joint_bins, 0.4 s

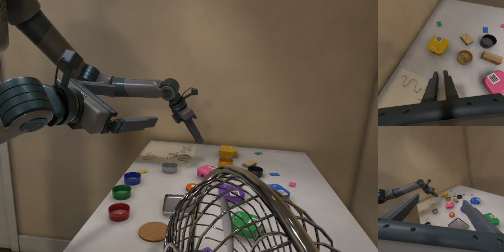R joints -22 16 16 138 -100 56 -25, 433 -184 337, 68 72 -15, 62 -67 -40, 128. L joints 33 26 -37 77 19 -64 39, 760 307 89, 54 8 -84, 16 -99 1, 16. Torso joints 874. Base. Camera 380 -888 478, 26 93 -26, 97 -26 4

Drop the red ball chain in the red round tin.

128 128 128 128 128 128 128 255 108 139 143 148 119 108 158 42 128 128 128 128
